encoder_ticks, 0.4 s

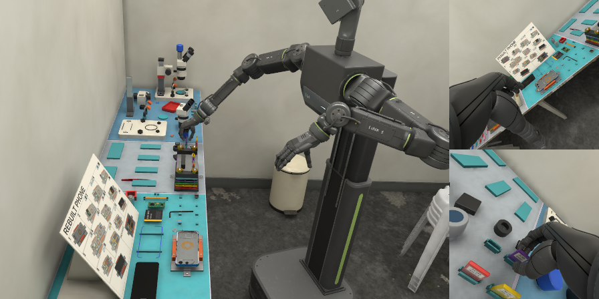R joints 40 65 -88 61 34 -7 68, 469 -544 39, 3 -1 -100, 96 -28 4, 18, tips 13 24 104, 20 55 105, 5 55 106, -8 34 55, -18 33 50. L joints 129 101 -121 138 75 -67 26, 387 322 387, 0 0 -100, -97 25 0, 81, tips 13 10 103, 18 -89 104, 3 -90 105, -11 -90 102, -24 -88 86. Torso joints 867. Base. Camera 991 1235 1016, -33 -81 -48, -94 34 7
2506,2786,1050,2739,2430,1963,2819,18,13,24,104,20,55,105,5,55,106,-8,34,55,-18,33,50,3516,3198,674,3616,2906,1291,2343,81,13,10,103,18,-89,104,3,-90,105,-11,-90,102,-24,-88,86,867,0,0,2048

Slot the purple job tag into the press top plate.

2506,2786,1051,2739,2430,1963,2819,4,13,31,104,20,45,106,5,45,105,-9,34,55,-18,33,50,3516,3198,674,3616,2907,1291,2343,81,13,10,103,18,-89,104,3,-90,105,-11,-90,102,-24,-88,86,867,0,0,2048
